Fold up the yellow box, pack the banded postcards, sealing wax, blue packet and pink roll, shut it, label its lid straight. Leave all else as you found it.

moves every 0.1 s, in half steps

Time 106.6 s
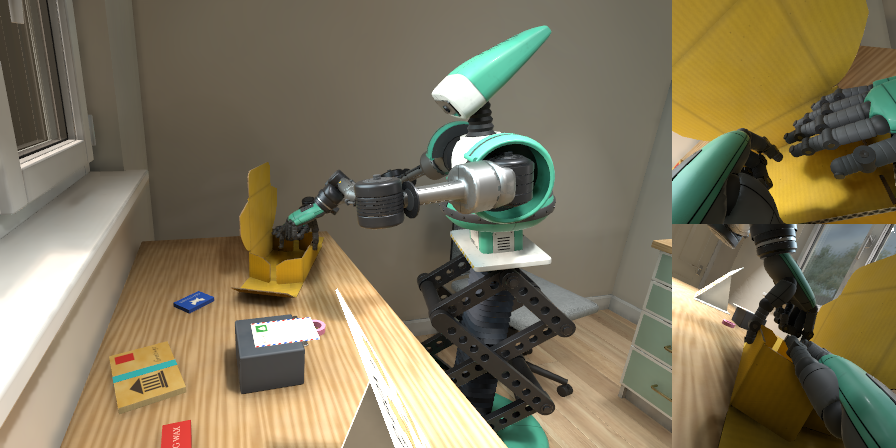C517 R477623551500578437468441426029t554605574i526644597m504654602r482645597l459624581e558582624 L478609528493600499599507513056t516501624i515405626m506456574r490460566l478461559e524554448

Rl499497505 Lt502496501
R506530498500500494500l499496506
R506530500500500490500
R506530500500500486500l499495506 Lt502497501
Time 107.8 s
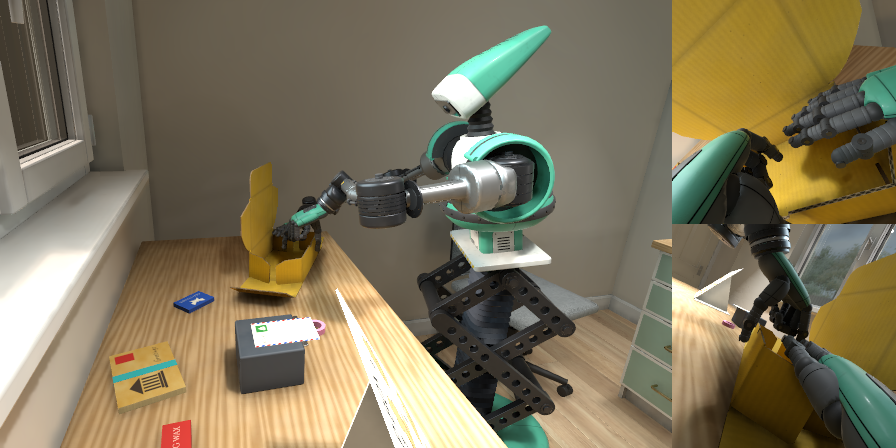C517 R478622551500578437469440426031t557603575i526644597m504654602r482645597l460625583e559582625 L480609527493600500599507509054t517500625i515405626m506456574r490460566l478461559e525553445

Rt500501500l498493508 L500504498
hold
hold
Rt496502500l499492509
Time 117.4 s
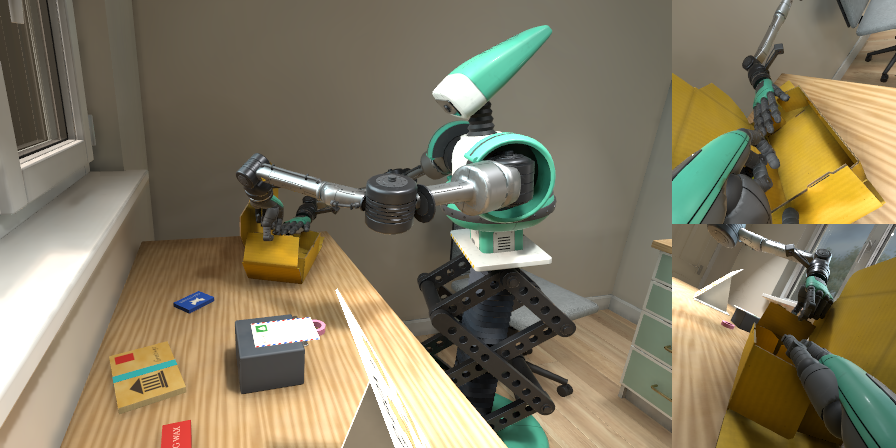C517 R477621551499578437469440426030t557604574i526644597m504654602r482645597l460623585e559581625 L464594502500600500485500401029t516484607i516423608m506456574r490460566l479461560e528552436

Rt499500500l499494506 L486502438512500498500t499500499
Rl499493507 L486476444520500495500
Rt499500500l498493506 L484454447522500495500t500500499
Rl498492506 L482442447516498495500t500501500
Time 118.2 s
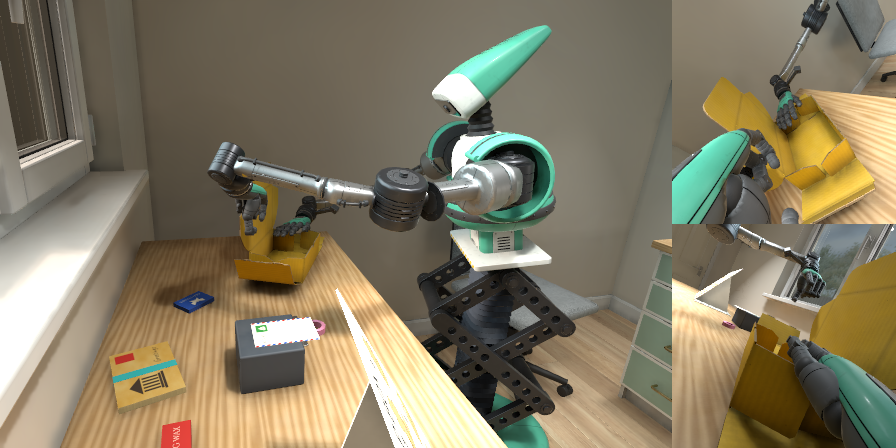C517 R478622551501578437468441426028t551606573i526644597m504654602r482645597l460621586e559581625 L458578476502598518488518402029t516484607i516423608m506456574r490460566l479461560e530547431

Rt503499501l498499501
Rt504498502l498497504
Rt503498502l498499501
Rt504498502l498495506
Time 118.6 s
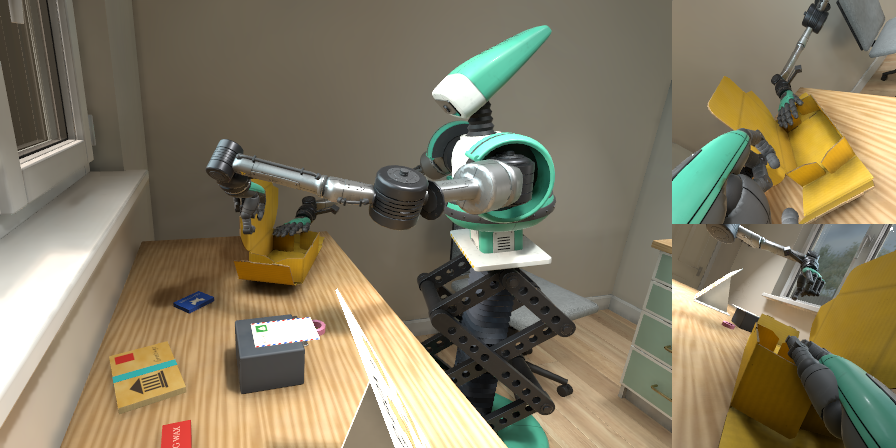C517 R478622551501578437468441426028t552605574i526644597m504654602r482645597l461623584e559581625 L458578475502599517488517402029t516484607i516423608m506456574r490460566l479461560e530547431

Rt505497501l497495506 Lt501500501i500499502m500500501
Lt502504508i500493510m499500512r500500503l501500501
Rt506497501l497496504 Lt503513515i502483516m498489532r499499525l502503513
Rt504498502l497496505 Lt498522515i503479514m498459546r497474550l499491537
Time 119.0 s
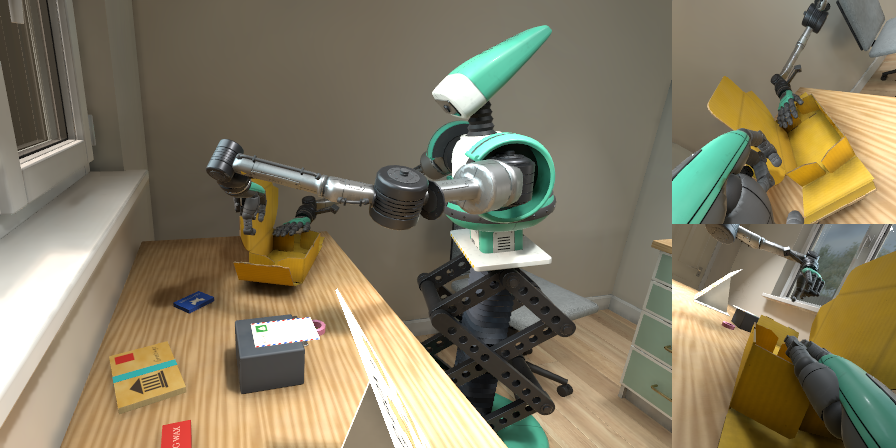C517 R478622551501578437468441426029t554604574i526644597m504654602r482645597l461623585e558581625 L458578475502599517488517402039t518489616i516413619m505456590r490461574l480463564e530547431

Lt498522508i504484506m499446537r497444549l493460546
Rt504498501 Li504494501m500457516r499444528l491434526
Rt504498501l497493507 Lt499507499i502496499m500477501r500461505l492448505
Rt505498501 Lm500488499r500482498l500478495
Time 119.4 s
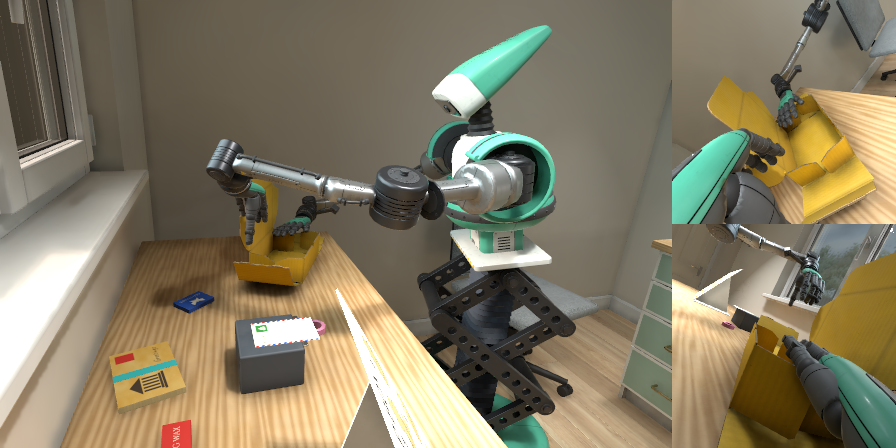C517 R478622551501578437468441426030t556604575i526644597m504654602r482645597l460624583e559581625 L458578475502599517488517402094t516510624i520399626m504403626r487406624l472411609e530547431

Rl497493507 Lr500491498l501492496
Rt502498501 Lm500496500
Rt499500501
Rt496501501 L492510492t500490501i500505501m500506500r500506500l500504502
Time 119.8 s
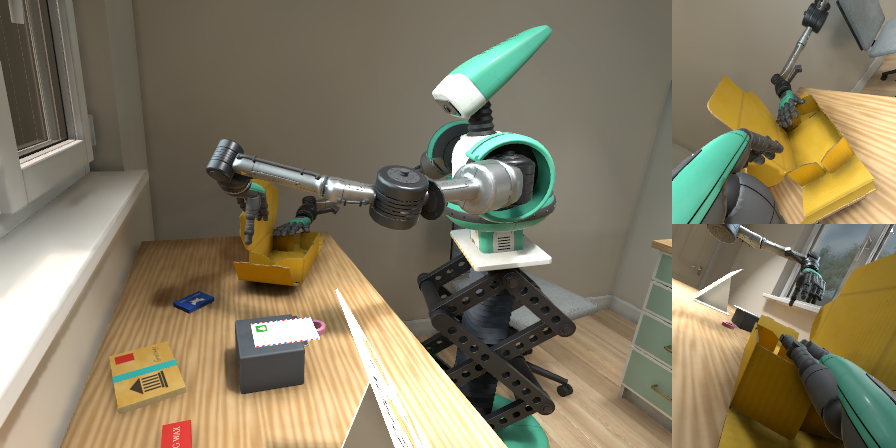C517 R478622551500578437468440426031t558603575i526644597m504654602r482645597l460622585e559581625 L458578475502599517488517402096t515512623i521394624m504394625r488393621l472396603e530547431

Rt498501500l497494506 L487524478500500502500t500485501i500511501m500512500r500512500l501509504
Rt503498500 L485534469500500506500t500485501i500512501m500512500r500512500
L485538465500500508500t500487500i500512500m500512500r500512500l500505502
Rt505498500 L485540465500498508500t500494500i500511500m500512500r500512500l500506503
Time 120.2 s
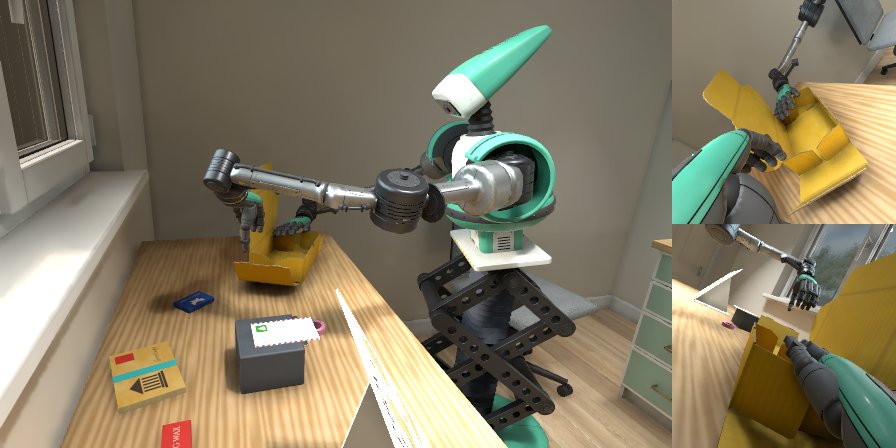C517 R478622551501578437468441426030t555604574i526644597m504654602r482645597l460622586e559581625 L456583469498598517488517402072t515495624i521409626m504408625r488408621l472405607e531549431

Rt503498501 L485540465502498508500i500499500m500501500r500505500l500507503
Rt503498501 L485538465502500506500t500488500i500503500m500502500r500504500l500508502
Rt503498501 L485538465500500506500t500497500m500503500r500502500l500503501
Rl498495506 L485538467500500508500i500503500l500502500
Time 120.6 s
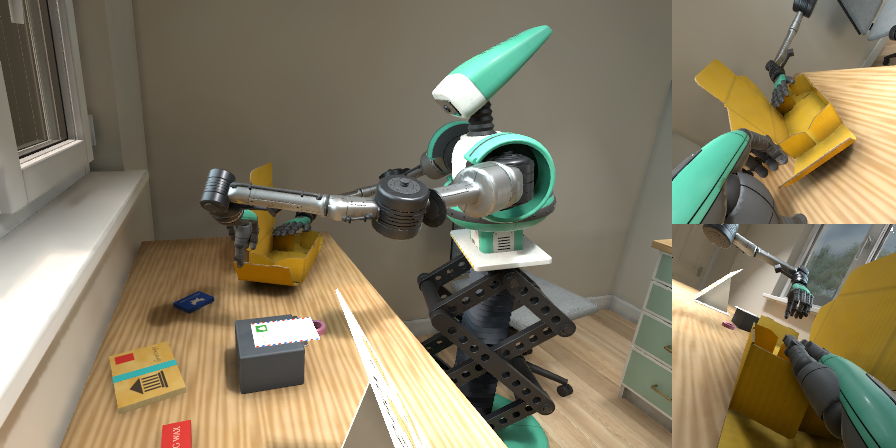C517 R478622551501578437468441426030t556604574i526644597m504654602r482645597l460622586e559581625 L454589463494598519487518402059t515487624i521413626m504413625r488415621l472413610e531551430

Rt501499501 L487540466502500508500t500501500m500501500
Rl498495506 L489544474504500506500t500502500i500502500m500501500l500499499
L490548488508498506500m500501500l500500499
Rl498493507 L494550504512498504500
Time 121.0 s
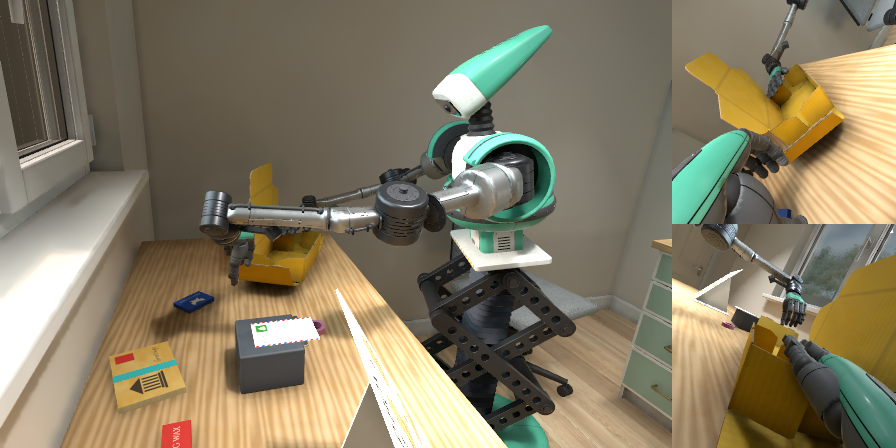C517 R478622551500578437469440426030t556603574i526644597m504654602r482645597l459624583e559581625 L452599457488597522487520403057t515489624i520416626m504416625r488416621l472413609e532555431

Rl498492509 L499548516516498503500l500501500
Rt500500501 L501546524518498501500
Rl498494506 L501546526518498501500
Rt502499501l499492508 L499536522514498502500
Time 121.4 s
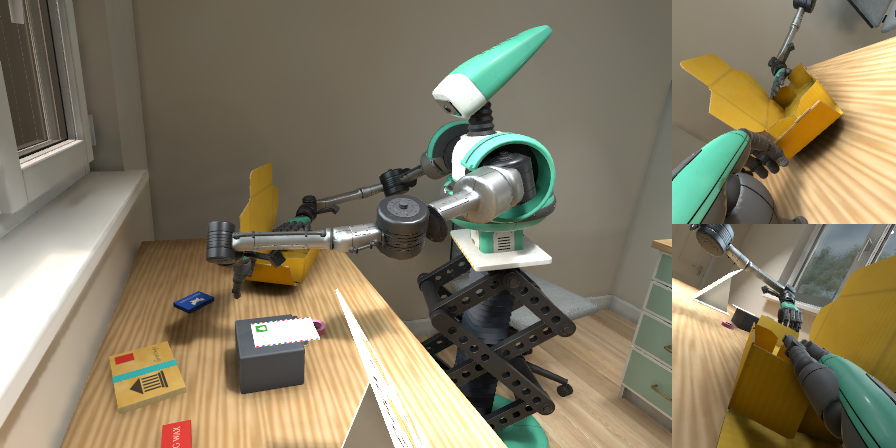C517 R478622551500578437469440426030t556604574i526644597m504654602r482645597l460623585e559581625 L452607461485593533488531406057t515489624i520417626m504417625r488416621l472414609e533561431

hold
Rt502499501l498494506
Rt501499501l498495505 L496502500
Rl498496504
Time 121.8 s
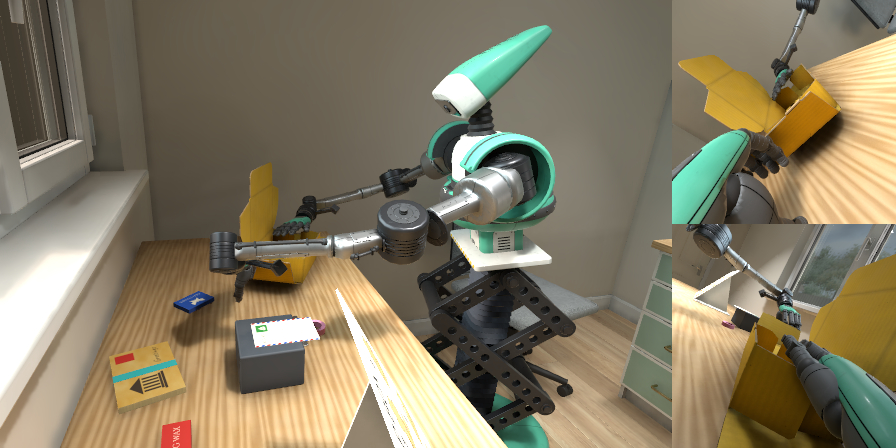C517 R478622551500578437469440426030t557603575i526644597m504654602r482645597l460622586e559581625 L452609463485592536488534407057t515489624i520417626m504417625r488416621l472414609e534563431

Rt502499501
Rt502499501 L498496514502500500500e506496490
L501484536506498500500e513498478
Rt500499500 L504470560510498502500
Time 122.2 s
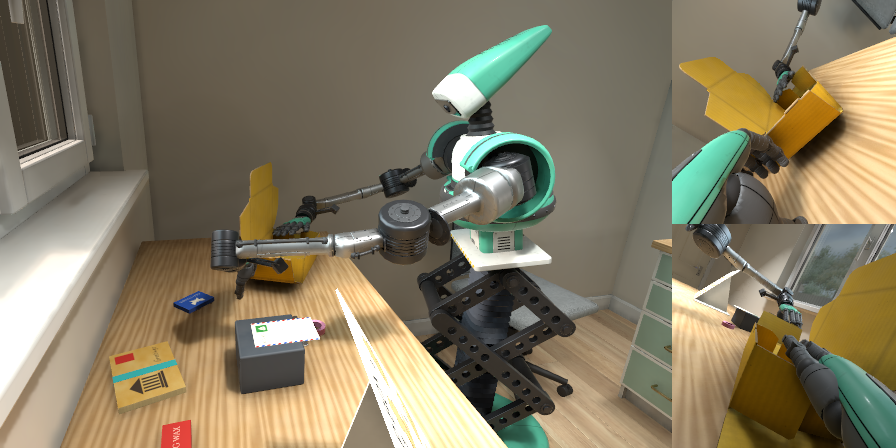C517 R478622551500578437468440426030t556604575i526644597m504654602r482645597l460623585e559581625 L453608465484592536488535407057t515489624i520417626m504417625r488416621l472414609e535563429

Rt502499500 L509464578510498502500
L509458590508498502500
L511458594508498500500
Rt501499501 L511468590510498500500e504502496
